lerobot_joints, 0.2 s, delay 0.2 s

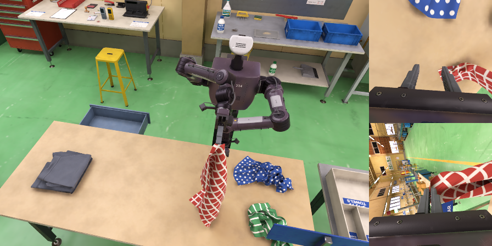R joints 134 10 -104 63 -62 -13 53, 727 -35 1462, 93 2 -38, -38 -1 -93, 3. L joints 93 11 -111 107 -72 -23 117, 433 1 929, 34 1 -94, 87 36 32, 46. Torso joints 793. Base. Camera 1374 -41 2217, -68 -14 -72, -21 98 1
{"right_j1.pos": 134.0, "right_j2.pos": 10.0, "right_j3.pos": -104.1, "right_j4.pos": 63.3, "right_j5.pos": -62.3, "right_j6.pos": -12.6, "right_j7.pos": 52.5, "right_grip.pos": 3, "left_j1.pos": 93.0, "left_j2.pos": 10.8, "left_j3.pos": -110.9, "left_j4.pos": 106.9, "left_j5.pos": -72.0, "left_j6.pos": -23.1, "left_j7.pos": 117.0, "left_grip.pos": 42, "t1.pos": 793.3, "forward.pos": 0.0, "left.pos": 0.0, "turn_left.pos": 0.0}

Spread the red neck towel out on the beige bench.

{"right_j1.pos": 134.1, "right_j2.pos": 9.9, "right_j3.pos": -104.1, "right_j4.pos": 63.0, "right_j5.pos": -62.2, "right_j6.pos": -12.4, "right_j7.pos": 52.3, "right_grip.pos": 5, "left_j1.pos": 92.6, "left_j2.pos": 11.1, "left_j3.pos": -110.4, "left_j4.pos": 106.8, "left_j5.pos": -72.2, "left_j6.pos": -23.3, "left_j7.pos": 116.4, "left_grip.pos": 42, "t1.pos": 792.4, "forward.pos": -0.1, "left.pos": 0.0, "turn_left.pos": 0.0}
